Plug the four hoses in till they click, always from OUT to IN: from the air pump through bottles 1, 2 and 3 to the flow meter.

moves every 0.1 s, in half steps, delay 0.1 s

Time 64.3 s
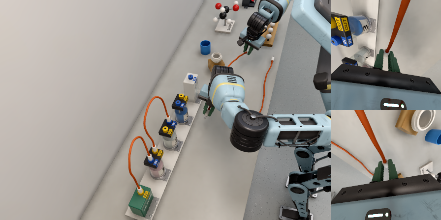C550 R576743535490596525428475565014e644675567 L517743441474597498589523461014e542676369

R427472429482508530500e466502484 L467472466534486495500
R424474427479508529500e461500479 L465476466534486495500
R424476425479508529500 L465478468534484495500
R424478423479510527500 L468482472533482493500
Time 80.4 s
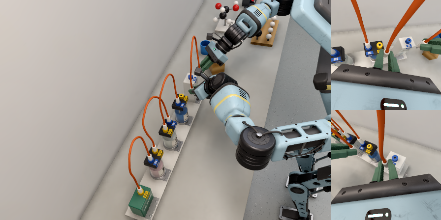C550 R514726491426563476470501595014e617687551 L504726461447565554571500570014e544679356

hold
hold
hold
R489500504 L487500505
R474500511 L471500510
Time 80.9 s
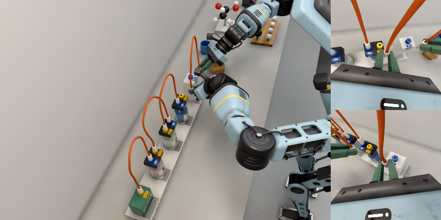C550 R514726491426563476470500595014e617687551 L504726461447565555572500570014e544679356

R466502515 L464502513
R464502515 L462502516
R468504513 L466502513
R474506511 L472504512500500500500
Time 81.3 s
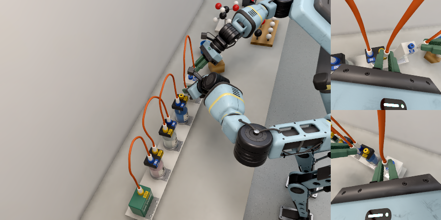C550 R508726494426563476470500595014e614688548 L496726464447565555572500570014e542680360

R483510507 L479508508e497496517
R491514504 L487510505e498500511
R496516503 L494514501e498504509
R498516502 L498518500e498508502
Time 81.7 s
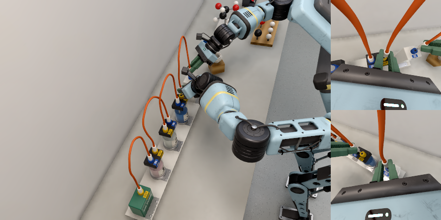C550 R503728496426563476470500595014e612690546 L492728466447565555572500570014e542680363

R498514500 L500514500500500500500
R500518500 L500518500
R502518500500500498500 L500518500498500498500
R500526500501500496500 L498522500497500496500
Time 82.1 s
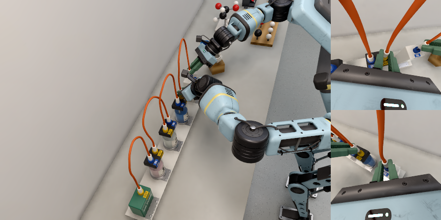C550 R503731496426563476470500595014e612691546 L492731466447565554572500570014e542682363

R496530501501500494500e495502493 L500530500495500495500
R498528500501500494500 L500534498
hold
R498526500 L500528498
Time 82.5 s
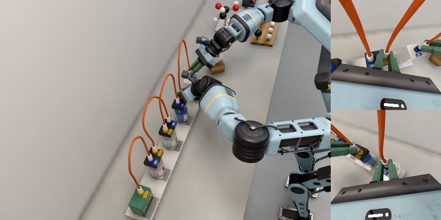C550 R504733496426563476470501595014e612691545 L492732466447565554571500570014e541682364

hold
hold
R496526501 L500544498492500491500
L502558498490500490500
R496528501 L502560498490500490500
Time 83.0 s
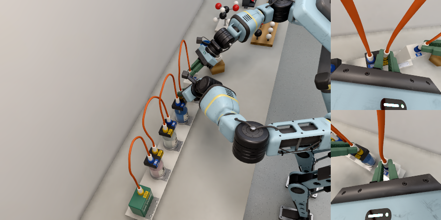C550 R504733496426563476470500595014e612691545 L492733466447565554572500570014e541683364

R496530501 L501562496489500488500
R496544501502500489500
R496558503503500485500 L502550498
R498556502 L502532498495500493500
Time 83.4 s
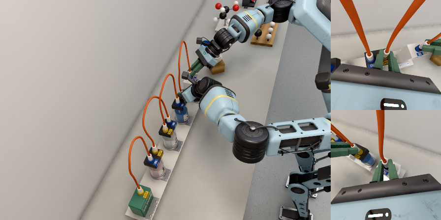C550 R504734496427564476470500595014e611692545 L492734466447565554572501570014e541684364

R498558502 L500512498498500498500
R498558502503500485500 L500504500500500498500
R498556502 L500500500500500498500
R496536503502502491500 L500498500
